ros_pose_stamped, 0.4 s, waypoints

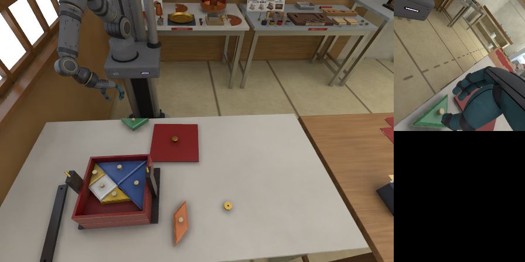R 431 4 160, 0 6 -100, -23 97 6, 33, tips 13 17 104, 20 62 105, 5 62 105. Base. Camera 1136 280 754, -63 9 -77, 10 99 4
pose: {position: {x: 0.4313, y: 0.0038, z: 0.1601}, orientation: {x: -0.115, y: 0.993, z: 0.030, w: 0.005}}
gripper: {position: 0.0327}
thumb: {thumb_x: 0.0129, thumb_y: 0.0169, thumb_z: 0.1041}
index: {index_x: 0.0201, index_y: 0.0623, index_z: 0.1050}
middle: {middle_x: 0.0054, middle_y: 0.0621, middle_z: 0.1054}
base: {forward: 0.0000, left: 0.0000, turn_left: 0.000}

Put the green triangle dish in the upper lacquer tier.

pose: {position: {x: 0.4547, y: 0.0632, z: 0.0693}, orientation: {x: -0.310, y: 0.951, z: -0.001, w: 0.000}}
thumb: {thumb_x: 0.0130, thumb_y: 0.0167, thumb_z: 0.1041}
index: {index_x: 0.0201, index_y: 0.0620, index_z: 0.1050}
middle: {middle_x: 0.0053, middle_y: 0.0621, middle_z: 0.1054}
base: {forward: -0.0001, left: 0.0000, turn_left: 0.000}
